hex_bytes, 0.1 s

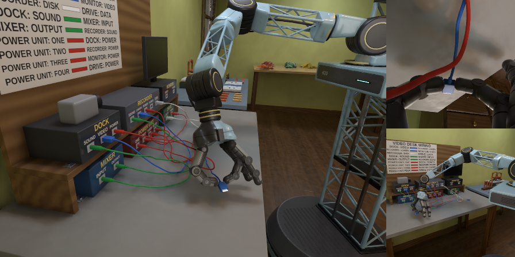R 88 376 566, 19 91 -36, 95 -9 28, 14, tips 0 -22 157, 30 95 176, 0 16 160, -30 94 177. Camera 421, 1 35 94, 100 -2 0

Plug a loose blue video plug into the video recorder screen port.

7CB895812800800800FFA800800800800800800800800800800800800
